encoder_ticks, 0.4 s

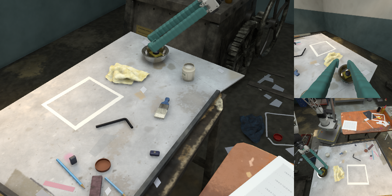R joints -14 29 107 88 34 61, 984 468 110, 42 67 -61, 85 -52 0, 48. Torso joints 178. Camera -33 1124 793, 66 -39 -64, -54 -84 -3
1889,2380,3264,3053,2431,2742,48,178

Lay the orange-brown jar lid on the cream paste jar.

1842,2355,3271,3009,2459,2770,62,178
